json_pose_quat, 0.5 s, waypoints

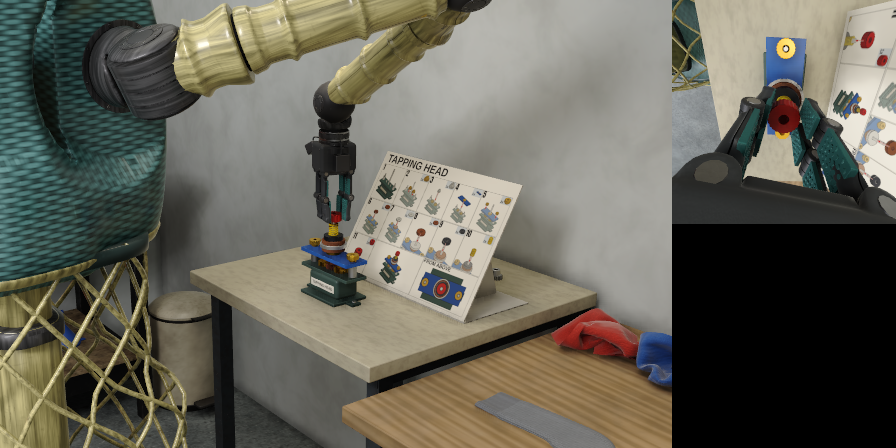R 543 -163 190, 0 0 -100, 92 -39 0, 30. Base. Camera -811 -1478 708, 69 67 -28, 70 -72 1
{"arm": {"position": [0.543, -0.163, 0.190], "rotation": [0.000, 0.833, 0.553, 0.000], "gripper": 0.030}, "base": [0.000, 0.000, 0.000]}

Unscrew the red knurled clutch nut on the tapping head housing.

{"arm": {"rotation": [0.003, 0.834, 0.551, 0.001], "gripper": 0.043}}
